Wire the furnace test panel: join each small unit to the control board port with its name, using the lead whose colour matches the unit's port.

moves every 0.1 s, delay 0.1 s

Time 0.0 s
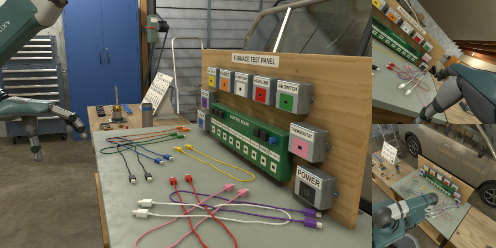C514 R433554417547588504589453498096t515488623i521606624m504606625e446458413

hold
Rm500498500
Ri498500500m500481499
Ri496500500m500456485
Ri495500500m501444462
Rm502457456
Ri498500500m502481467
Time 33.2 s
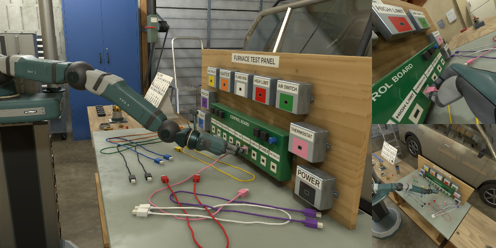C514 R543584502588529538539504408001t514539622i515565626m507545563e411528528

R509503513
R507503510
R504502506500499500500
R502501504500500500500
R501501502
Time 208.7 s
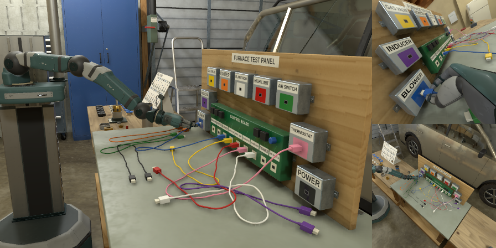C514 R508588597587532537538502408004t514534624i515561625m507545562e379527624

R503496501t504517495
R503497502
R503498502
R503499503
R503499503
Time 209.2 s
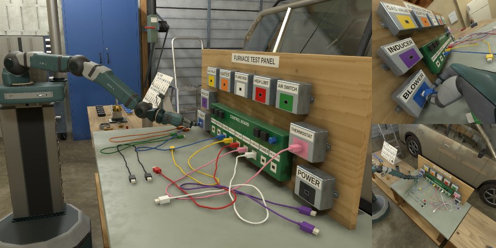C514 R509587597587532537539502408004t514534624i515561625m507545562e379527624

R502499503500500500500
R501499504
R501499504
R501499504
R502500505500499499500
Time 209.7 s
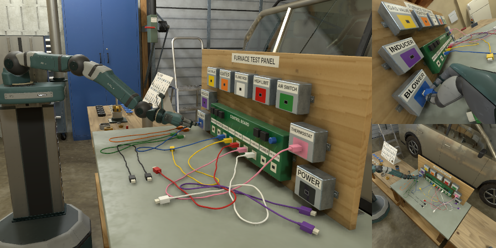C514 R509587598587532538539503408004t514534624i515561625m507545562e379526624

R503500505
R503500505
R503499505
hold
hold
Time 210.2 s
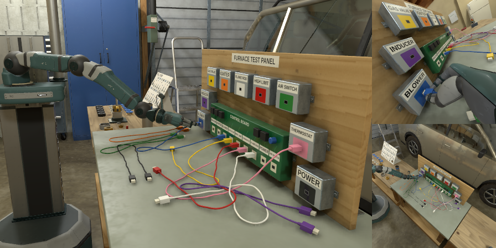C514 R509587598587531538539502408004t515534624i515561625m507545562e379526624

hold
R502498506t505528488i505472487m500500501
R502497508t507540477i509460476
Rt507541477
Ri509459475
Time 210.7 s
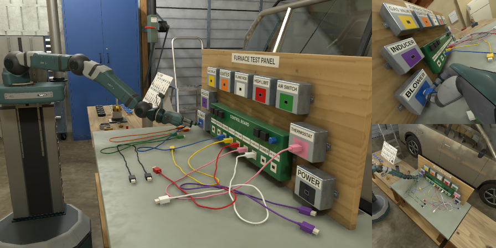C514 R509586598587531538539502408003t515536624i515561625m507545563e379525624

R503499509
R504500510500499500500m500500499
R505500511
R506500512499498500500
R507500513
R508500513
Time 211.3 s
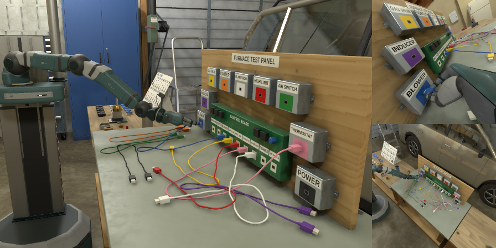C514 R509586599587532538540502408002t515537623i515563625m507545562e379526625

R509501514
R509501514
R507501514
R507502514500498500500
R508502513
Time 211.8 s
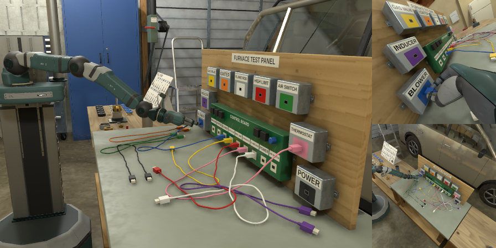C514 R510586599587532539540502408001t515538623i515564625m507545562e379528625

R508502511500499500500
R509500511
R509499511
R509499513
R508499515500498500500
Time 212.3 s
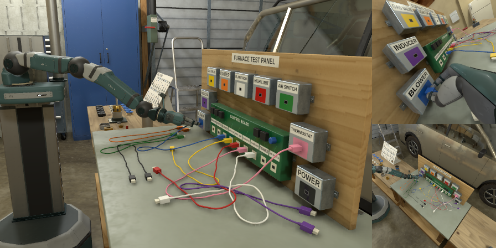C514 R510586599587532539540502408001t515538623i515564625m507545562e379529625

R509500515
R509502514
R506501511
R504501508500499500500
R502500505500500500500
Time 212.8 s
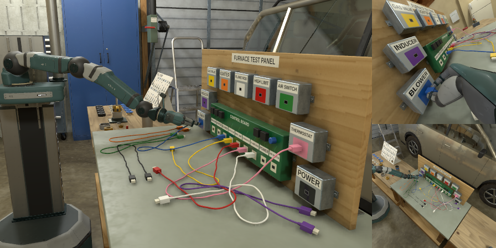C514 R510586600587532539540502408001t514539623i515565625m507545562e379528625

R500499503
R500499504
R500499504
R500499504
R500499503
Rt504529486i507465484
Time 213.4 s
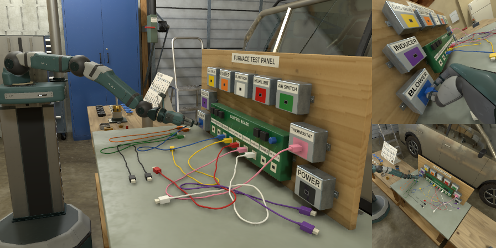C514 R510586599587532538540502408002t515538623i515564625m507545562e379527625

Rt501511496i502487496
Rt500499500i500501500
R498496503t500498500i500504500
R494492502t500496500i500505500
R486486501500500500500t500489500i500505499m500499505
R479482500500501500500t500488501i500506500m500498507
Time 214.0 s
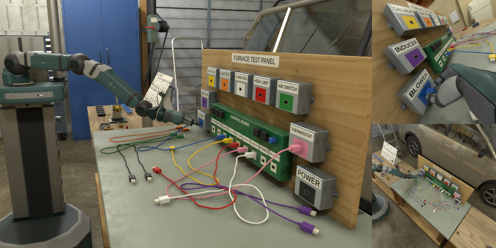C514 R509585600587532538540502408007t515535623i515569626m507545562e379524625

R478482501i500502500m500499508
R481486502i500498501m499500506
R489492502i500497500m499500505
Rm500500502
Rm500500502
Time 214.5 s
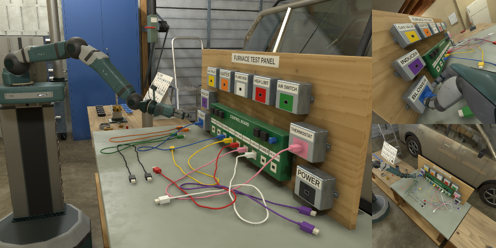C514 R500577600587532537539502408018t515524624i515571626m506543572e377506624

R500501500
hold
hold
R494500497498500503500
R487500494496500507500
R477498489493499513500
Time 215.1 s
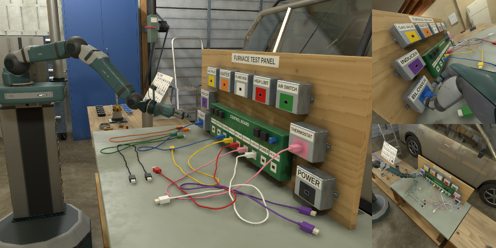C514 R498578599586535537539501408018t515523624i515571625m506543574e376503624

R469499485490498518500
R462502481488496522500
R460506479488495524500
R466510483491495521500
R474513487494496515500
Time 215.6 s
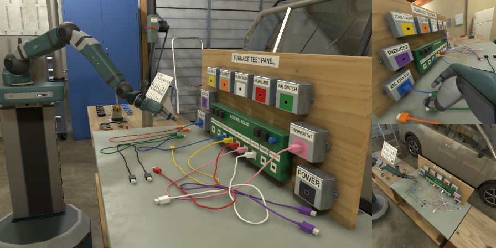C514 R480581590566568532544499410018t515523624i515571625m506543574e368488620

R485513492496497509500
R493510496
R498506498
R499504499500500501500
hold
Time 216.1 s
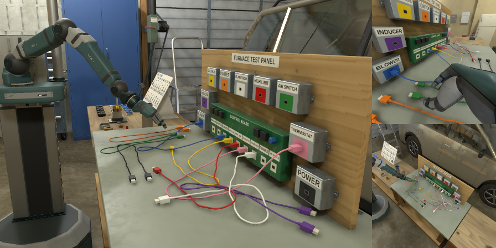C514 R474586587557576530547500412018t515523624i515571625m506543574e368488619

hold
hold
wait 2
R504502502499498502500
R510504505498496503500
R517507507496493506500
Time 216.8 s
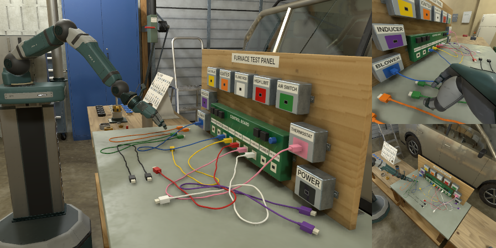C514 R475587588554578531549500413018t515523624i515571625m506543574e368489619

R522510509495491508500
R521512509495491508500
R517512508496493506500
R510512505498496503500
R505511502499498501500
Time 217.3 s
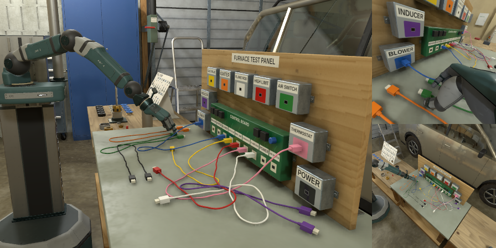C514 R484594592540586531561500420018t515523624i515571625m506543574e374501620

R502508500
R500505500
hold
hold
hold
Rt500505500i500495500
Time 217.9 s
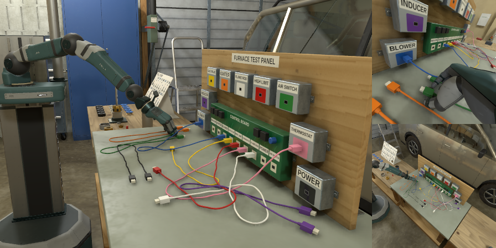C514 R484596592540586531561500421018t515523624i515571625m506543574e374503620

hold
Ri500494500
Rt500504500i500494500
Rt500504500i500494500
R500500500i500494500m500500501
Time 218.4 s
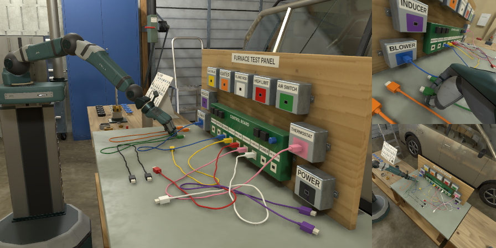C514 R484596592540586531561500421008t515530624i515563626m506543574e374503620

Rt500504500i501494500
Rt500501500i500497499
Rt501505499i501494498m500500499
Rt501509497i502491496m500500497
Rt501511497i502490497
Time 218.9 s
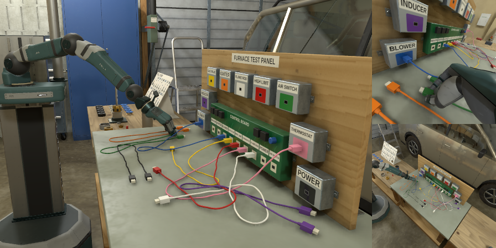C514 R485596592540586531561500421006t515531624i516559625m506543573e374503620

Rt501512497i502489497m500500497
Rm500500497
Rt501511497m500500497
Rm500500497
R499501500503504495500t501509498i501491497m500500497
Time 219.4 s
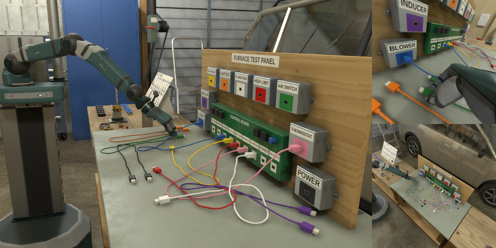C514 R485596592540586531561500421005t515532624i516559626m506544569e374503620

R497503499509512486500t501508498i501492497m500500497
R495505499513516478500t501507498m500500497
R495507500515517472500i501493498m500500497
R495509500515514470500t500506498m500501498
R496509500513511471500i500494498
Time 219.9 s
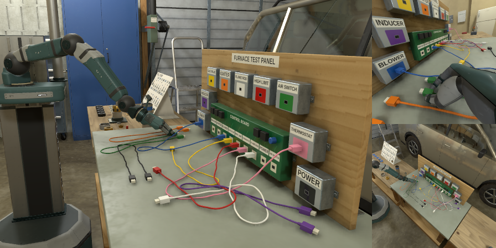C514 R484597592576556533540500408005t516532624i516560626m506544564e375505620

R497507500509506478500
R498505500505503489500m500500501
Rt500505499
hold
Rm500500501
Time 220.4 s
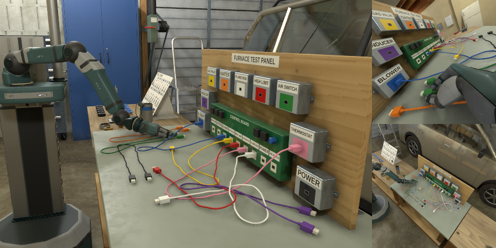C514 R484598592587537532534500406006t516531624i516560625m506544565e376512619

R499501500t500510498i502489497
R499499500t501516495i503483494
R499494499t501518494i503481493m500500499
R498488499i503481493m500500498
R497476498500500499500
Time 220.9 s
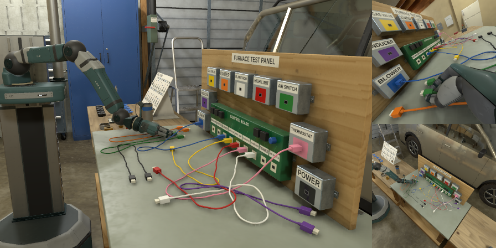C514 R483595592587537532534500406005t516532624i516559625m507544565e376509619

R496464498500501499500m500501498
R495452497
R493443497501501499500
R492439497501501499500
R492438497501501499500
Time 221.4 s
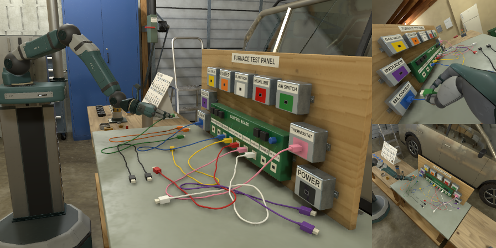C514 R480570590588535531533501405005t516532624i516559626m507545563e369488621

R493438497501501499500
R493438498501501499500
R493437498
R492437497501501499500
R493441497501501499500
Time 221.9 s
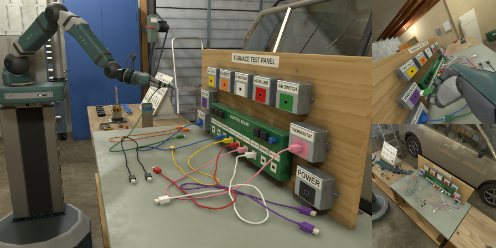C514 R476537588590534529531501405005t516532624i516559626m507545563e355467624

R494448497501501499500
R495459497
R496471498
R498483499
hold
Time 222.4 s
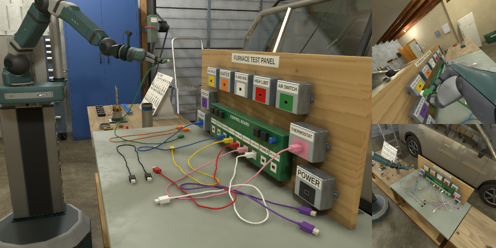C514 R474518587590533528529502404005t516532624i516559626m507545563e347459627

R500499500500500499500
hold
hold
hold
hold
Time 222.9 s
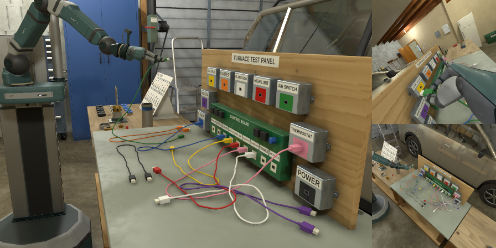C514 R474518587590532528529502404005t516532624i516559626m507545563e346459627

B502500500
B507500500
B515500500
B523500500
B530500500
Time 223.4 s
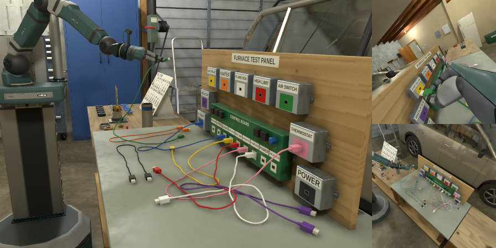C514 R476518582590532528529502404005t516532624i516559626m507545563e348459622

B537500500
B544500500
B551500500
B557500500
B561500500
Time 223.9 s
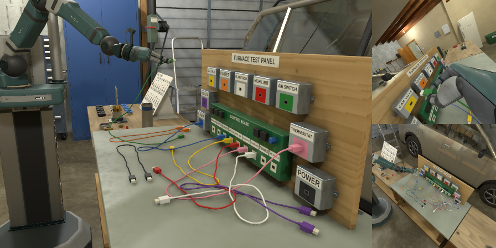C514 R483518559590532528529502404005t516532624i516559626m507545563e355459599

B565500500
B569500500
B572500500
B573500500
B574500500
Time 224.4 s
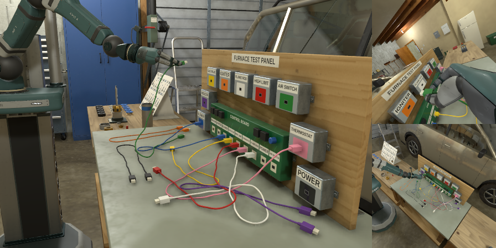C514 R495518524590532528529502404005t516532624i516559626m507545563e367459564

B574500500
B573500500
B571500500
B569500500
B565500500
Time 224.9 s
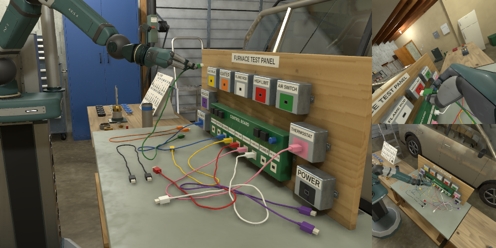C514 R506518488590532528529502404005t516532624i516559626m507545563e379459528

B561500500
B556500500
B551500500
B544500500
B537500500
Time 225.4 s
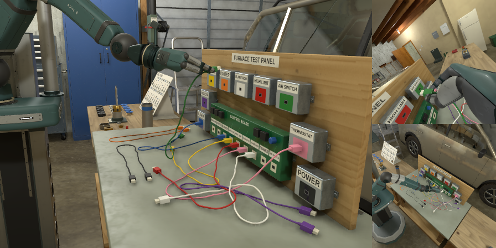C514 R515518461590532528529502404005t516532624i516559626m507545563e388459501

B530500501
B522500501
B515500500
hold
hold
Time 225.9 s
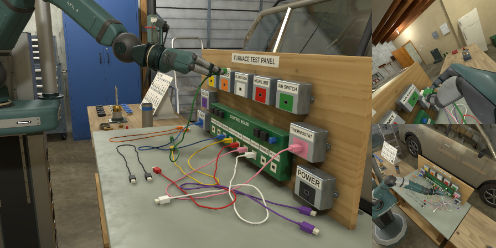C514 R519518451590532529529502404005t516532624i516559626m507545563e391459491

hold
hold
hold
hold
hold
